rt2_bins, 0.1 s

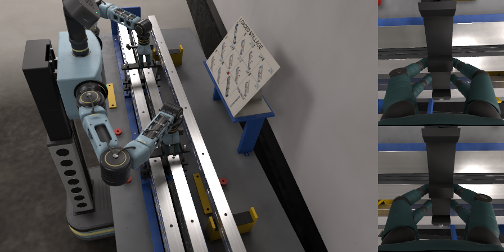R 345 -292 245, -1 0 -100, -2 100 0, 33, tips 19 -24 130, 19 25 130, -19 25 130, -19 -25 131. L 336 308 245, 0 0 -100, 3 100 0, 33, tips 19 23 130, 19 -26 130, -19 -25 130, -19 25 130. Base. Camera 151 -1060 1265, 22 64 -74, 97 -25 8

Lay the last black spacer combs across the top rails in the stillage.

0 128 128 128 128 128 128 213 128 128 128 128 128 128 128 128 128 128 128 128 128 128 128 128 128 128 213 128 128 128 128 128 128 128 128 128 128 128 128 128 128 128
